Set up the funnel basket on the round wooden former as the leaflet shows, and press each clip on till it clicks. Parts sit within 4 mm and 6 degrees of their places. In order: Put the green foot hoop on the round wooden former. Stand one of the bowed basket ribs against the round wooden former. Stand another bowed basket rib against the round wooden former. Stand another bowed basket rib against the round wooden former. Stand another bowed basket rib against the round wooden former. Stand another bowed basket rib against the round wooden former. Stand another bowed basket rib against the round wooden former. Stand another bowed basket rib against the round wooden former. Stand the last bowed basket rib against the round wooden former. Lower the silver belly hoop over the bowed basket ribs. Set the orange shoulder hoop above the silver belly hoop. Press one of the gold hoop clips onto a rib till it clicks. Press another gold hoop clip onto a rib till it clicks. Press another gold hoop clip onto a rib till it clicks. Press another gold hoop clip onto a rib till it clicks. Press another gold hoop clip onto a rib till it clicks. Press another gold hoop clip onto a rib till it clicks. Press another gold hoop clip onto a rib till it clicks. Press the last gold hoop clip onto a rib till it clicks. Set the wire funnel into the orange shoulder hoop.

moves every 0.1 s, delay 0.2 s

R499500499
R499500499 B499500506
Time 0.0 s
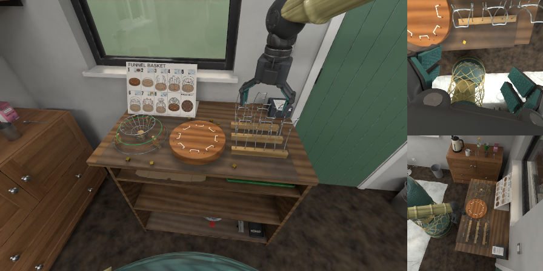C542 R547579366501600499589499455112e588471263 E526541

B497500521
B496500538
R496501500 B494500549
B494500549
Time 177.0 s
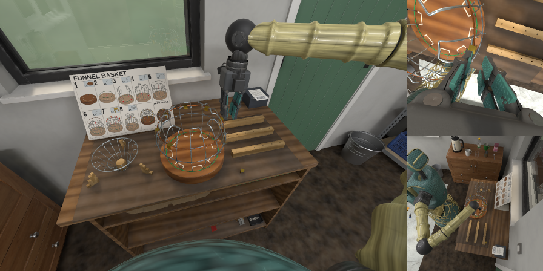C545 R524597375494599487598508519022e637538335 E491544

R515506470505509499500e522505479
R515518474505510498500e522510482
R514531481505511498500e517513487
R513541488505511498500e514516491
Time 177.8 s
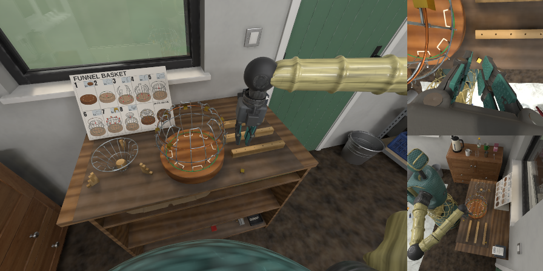C545 R536616359497600503600503492022e652545322 E491544

R510540492505510497500e504514501
R508531493504508498500
R505520495502505498500
R502509498501503499500
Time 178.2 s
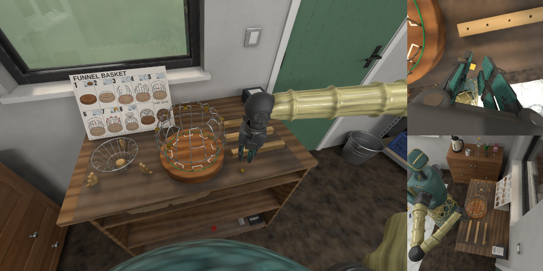C545 R541635355502599510597500476022e654552321 E491544

hold
hold
hold
R498505500
R497512501
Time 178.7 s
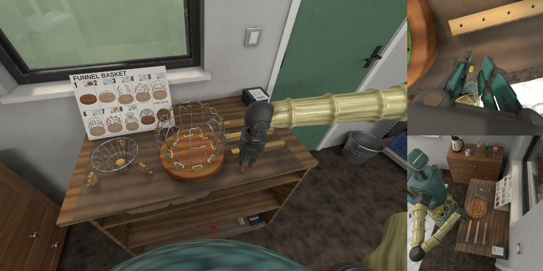C545 R542639355504599512596500472022e654554322 E491544

R497518502
R498520503
R499518502
R500513501e500509503
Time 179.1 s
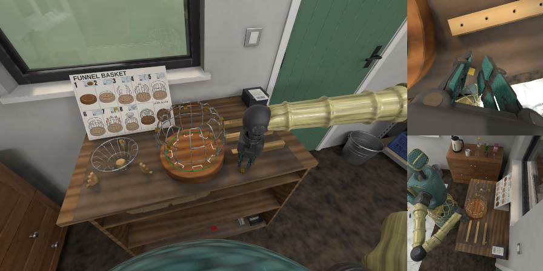C545 R541643355504599512596500473022e653555324 E491544

R500507500
hold
R500500500
R500499500500500500479
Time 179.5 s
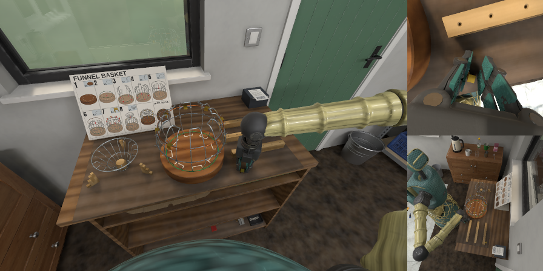C545 R541650356504599511596500472022e652558326 E491544

hold
hold
hold
R499499500
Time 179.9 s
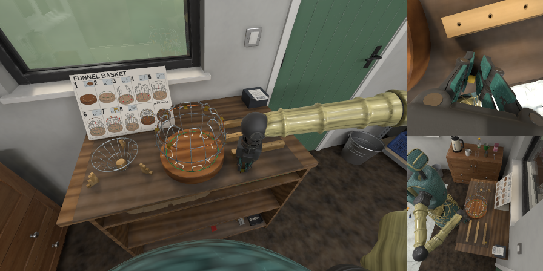C545 R541649356503599512596500473015e653558326 E491544

R499492500
R499482500
R499469499500501500500
R498458499500502500500
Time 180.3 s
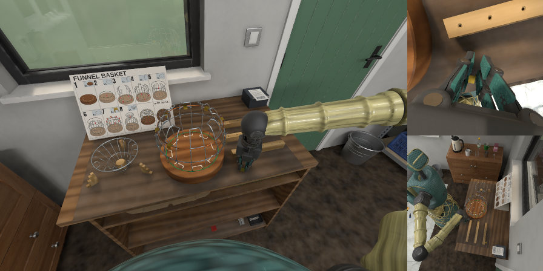C545 R541647356503599512596500473014e653558325 E491544

R496451499500504500500e501482492
R494449499500506500500e499481494
R491450500499507499500e494476499
R485451502499507499500e485473506
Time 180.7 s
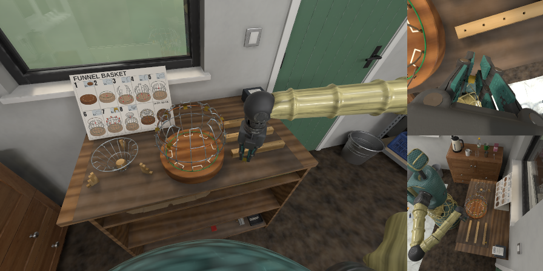C545 R540629356503599512595501468014e654551322 E491544

R476455504500506500500e479471511
R470459505500506500500e473469515
R467465506499506500500e468470518
R466472506500506500500e468474518
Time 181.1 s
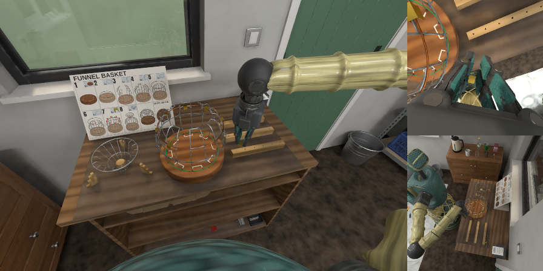C545 R533609357505599512591500459014e648540323 E491544

R473480505500504500500e475481514
R483487503500502500500e484489508
R492493502500501501500
hold
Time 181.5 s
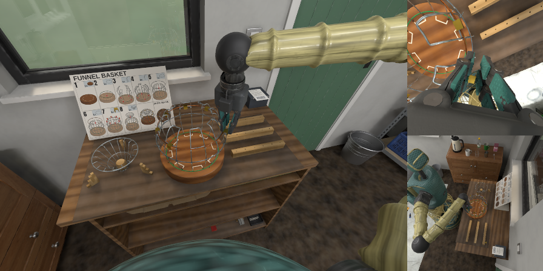C545 R521598359506599511588499453014e636528330 E491544

hold
hold
R496505501500501500500
R494510502
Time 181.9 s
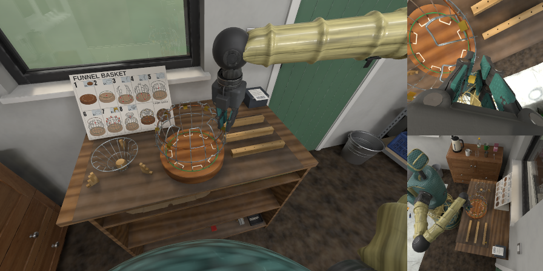C545 R519596360506599511588500452014e634527331 E491544

R493513503
R495514502
R498514501501501500500
R500514501e499507505
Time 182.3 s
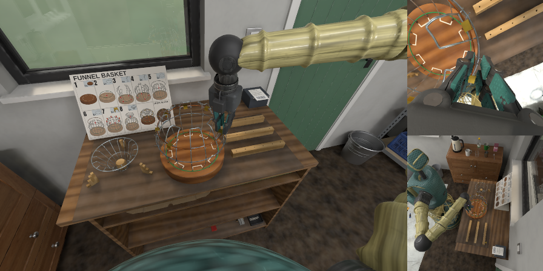C545 R517601360506599510587500451014e632527333 E491544

R500513501500500500500
R500511501
R500510500
hold
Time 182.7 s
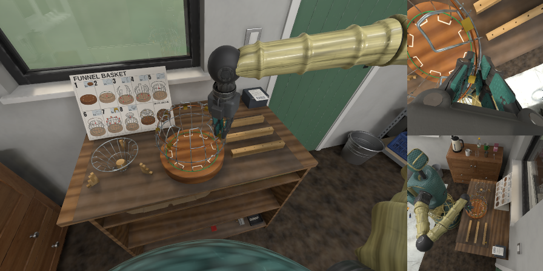C545 R517606361506599510587500451014e631530335 E491544

hold
R500510501
hold
hold
R500510501
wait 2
R500503500
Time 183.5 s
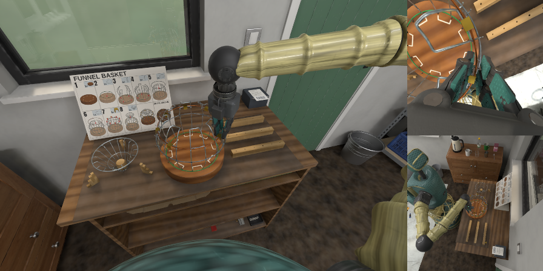C545 R517606361505599510587500451015e631530336 E491544

R500498500
R499497500
hold
hold
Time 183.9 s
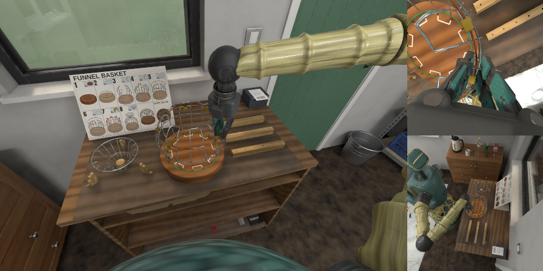C545 R517606361506599510587500451015e631529335 E491544

R500499500
hold
R500501500
R500503500500500500510
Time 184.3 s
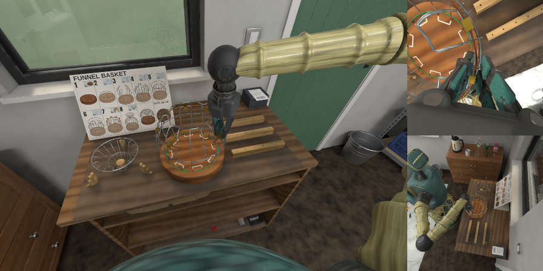C545 R517605361506599511587500451015e631529335 E491544

R500502500500500500504
R499499499
R499491498e500499499
R500484497e501498497
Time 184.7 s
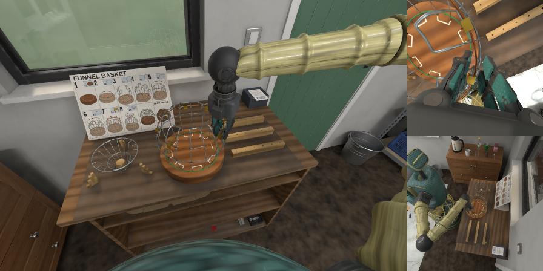C545 R517606361506599510587500451019e631529335 E491544

R505479494
R510478492500499500505
R512482497500496500500
R511488507499491500500
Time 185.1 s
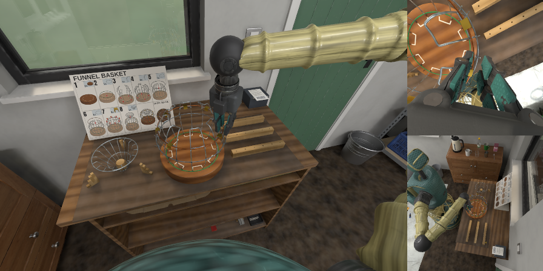C545 R519599359506599511587500451019e632528333 E491544

R512491522498484500500e512513496
R515491533497477501500e512517498
R518489540496472501500e511517499
R520488544496469500500e507515501
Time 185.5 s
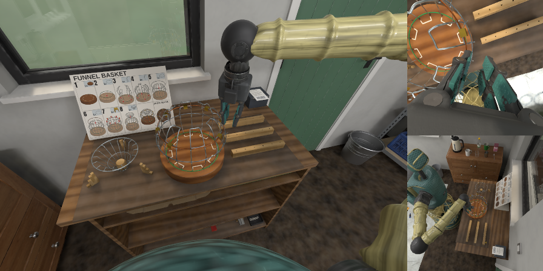C545 R524593365503599510595500468024e638529329 E491544

R521490546496469500500e504514503
R521493547497470500500e500512506
R523502546498475499500e499512507
R523514544499482499500e498513508
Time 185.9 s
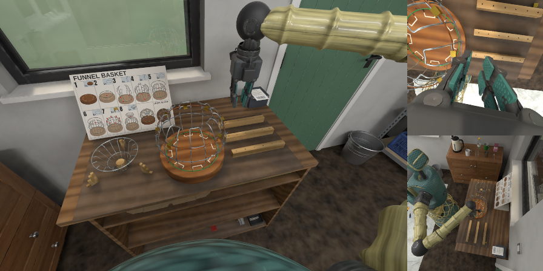C545 R533589384499600503599500512024e642536329 E491544

R523524540499489499500e500515507
R523530536500495499500e501516506
R522535533e502516505
R522536532e501515505
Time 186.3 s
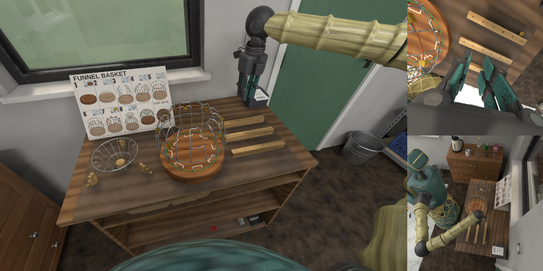C545 R543596402499600499593501536024e641542332 E491544

R522536533e501516505
R522536533e499515506
R521537532e498515507
R521536532e497517508
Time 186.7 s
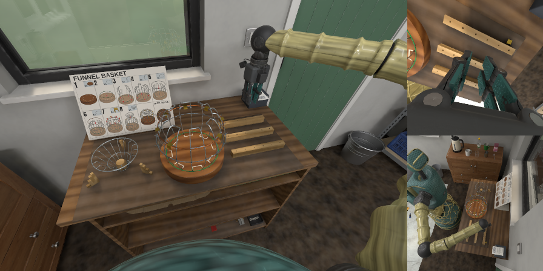C545 R553611417500600499593501536024e642549334 E491544

R521536533
R521536532
R520534530
R518530528
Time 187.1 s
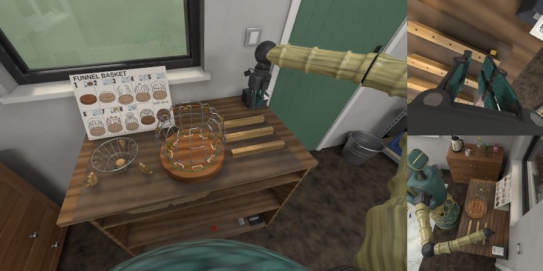C545 R563627431500600499593501536024e640556338 E491544

R514523521e495513507
R508515514
R503507506
R500501502
